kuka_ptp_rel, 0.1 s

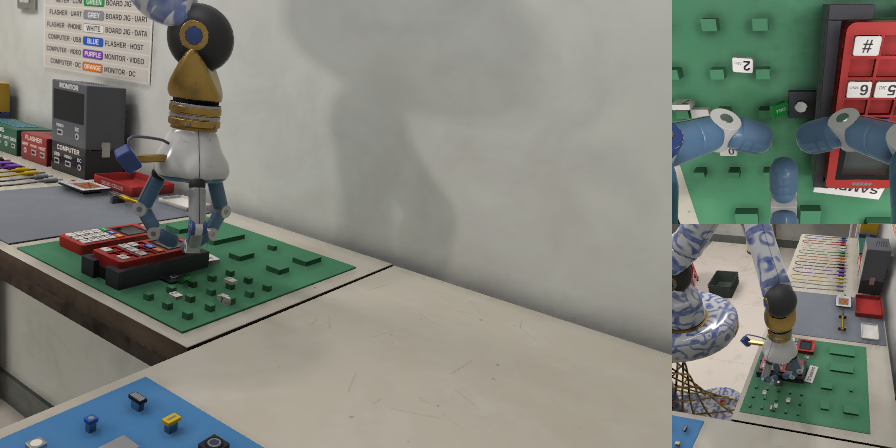R joints -7 33 -48 114 33 48 -114, 413 -215 900, -1 0 -100, 58 82 -1, 18, tips 0 -17 133, 15 9 132, -15 8 133. Torso joints 519. Base. Camera -84 -678 1122, 86 45 -24, 49 -86 13

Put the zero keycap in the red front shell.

PTP_REL {A1 2.06, A2 1.57, A3 0.77, A4 -2.67, A5 0.32, A6 1.09, A7 -0.50}
GRIP(18.1)
